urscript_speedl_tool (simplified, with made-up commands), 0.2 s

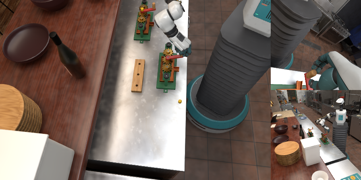R 149 907 662, -2 100 -4, 87 -1 -50, 25, tips 16 25 124, 24 66 126, 6 64 125, -10 42 57, -22 41 52. Base. Camera 1078, -10 89 44, 99 11 0

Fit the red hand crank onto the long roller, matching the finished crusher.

speedl(in_tool([0.000, 0.000, 0.000, 0.00, 0.00, 0.00]), a=5)
rq_move(176)
set_thumb([-0.001, 0.015, 0.000])
set_index([0.000, 0.000, 0.000])
set_middle([0.000, 0.000, 0.000])
set_ring([0.000, 0.001, 0.013])
set_little([0.000, -0.001, 0.006])
set_base([0.000, 0.000, 0.00])
